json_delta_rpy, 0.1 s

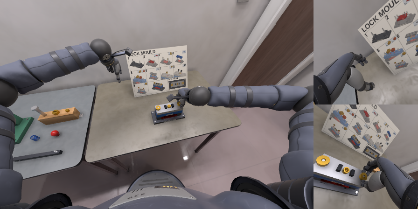R 502 -167 106, 10 -1 -99, 99 -2 10, 17, tips 13 29 124, 24 63 125, 6 61 124, -10 43 56, -22 42 51. L 661 179 194, 1 0 -100, -99 -17 -1, 67, tips 15 -6 124, 24 -88 125, 7 -88 125, -10 -40 66, -22 -39 60. Camera 126 -6 564, 63 -5 -77, -7 -100 0

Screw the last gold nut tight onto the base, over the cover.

{"right": {"position": {"x": -0.4, "y": 0.4, "z": -0.8}, "rotation": {"roll": -0.3, "pitch": 0.0, "yaw": -6.7}, "grip": 0.01, "index": {"index_x": 0.5, "index_y": -1.5, "index_z": -0.1}, "middle": {"middle_x": 0.1, "middle_y": 1.6, "middle_z": 0.9}}, "left": {"position": {"x": 0.0, "y": -0.1, "z": 0.0}}}
